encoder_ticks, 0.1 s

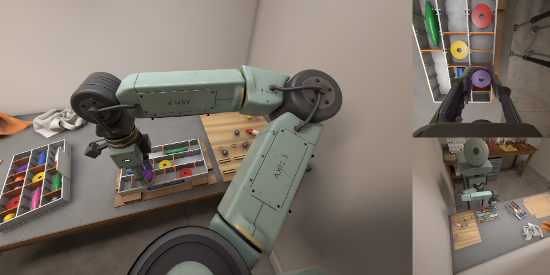R joints 56 111 -66 135 -59 91 -6, 506 97 869, 0 0 -100, -100 0 0, 39. Torso joints 530. Base. Head -14 46. Camera 234 -20 1261, 67 -17 -72, -24 -97 0
2687,3310,1299,3587,1382,3082,1976,39,530,0,0,2048,1888,2572

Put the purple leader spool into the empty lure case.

2688,3307,1295,3591,1377,3079,1977,34,530,0,0,2048,1889,2571
